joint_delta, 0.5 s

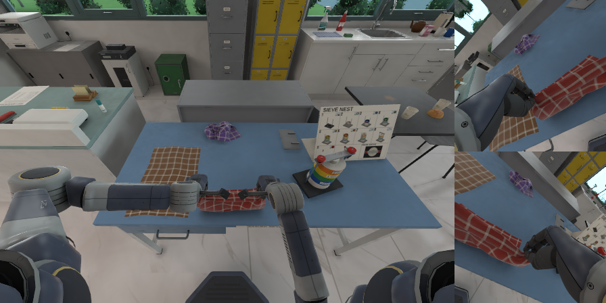R joints 42 -4 -56 119 -12 -80 13, 415 -132 945, 0 0 -100, 100 -2 0, 0, tips 17 47 122, 24 57 126, 5 51 124, -13 49 121, -28 51 109. L joints 39 70 -115 116 23 -76 92, 419 93 945, 0 0 -100, -100 1 0, 0, tips 16 -51 120, 21 -62 127, 4 -51 123, -13 -50 122, -28 -52 109. Torso joints 680. Base. Head 0 48. Camera 112 1 1539, 67 0 -75, 0 -100 0

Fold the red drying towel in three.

R508320573518445623382500t503528483i495477490m500492496r500501500l500500500 L511452419520412484557500t503476485i499528488m501506497r500500500l500499500 T501 B500500500
